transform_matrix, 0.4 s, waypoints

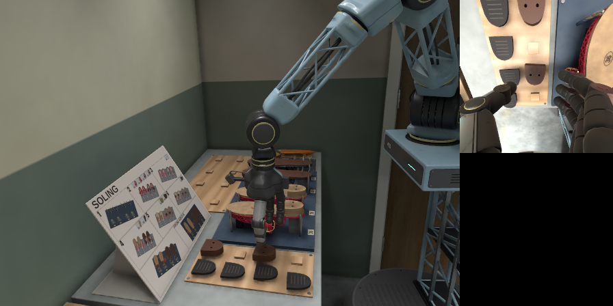R 610 326 97, 0 -1 -100, -22 -98 1, 78, tips 0 -52 176, 30 50 178, 0 50 178, -30 50 178. Camera 593 1146 604, 12 -94 -33, -99 -10 -6
matrix: 0.976 -0.216 -0.004 0.610 -0.216 -0.976 -0.009 0.326 -0.002 0.009 -1.000 0.097; gripper: 0.078; thumb: 0.000 -0.052 0.176; index: 0.030 0.050 0.178; middle: 0.000 0.050 0.178; ring: -0.030 0.050 0.178

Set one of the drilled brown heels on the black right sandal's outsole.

matrix: 0.977 -0.215 0.003 0.612 -0.215 -0.977 -0.001 0.330 0.003 0.000 -1.000 0.067; thumb: 0.000 -0.053 0.176; index: 0.030 0.049 0.178
